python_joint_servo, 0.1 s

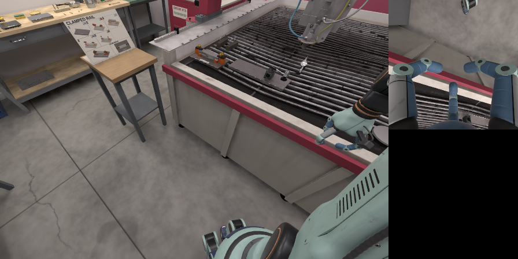R joints 54 8 111 8 56 -91, 242 -336 1055, 0 0 -100, 85 53 0, 43, tips 0 -30 132, 26 15 132, -25 15 132. Torso joints 269. Base. Head -12 52. Camera 45 194 1512, 60 -13 -79, -21 -98 0
arm.servo_j([0.949, 0.147, 1.934, 0.139, 0.978, -1.581])
arm.gripper.move(0.043)
arm.move_thumb(0.000, -0.030, 0.132)
arm.move_index(0.026, 0.015, 0.132)
arm.move_middle(-0.025, 0.015, 0.132)
torso.move(0.269)
base.move(0.000, 0.000, 0.000)
head.move(-0.209, 0.906)

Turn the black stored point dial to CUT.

arm.servo_j([0.949, 0.148, 1.934, 0.139, 0.978, -1.582])
arm.move_middle(-0.026, 0.015, 0.132)
base.move(-0.056, -0.025, 0.012)
head.move(-0.209, 0.904)
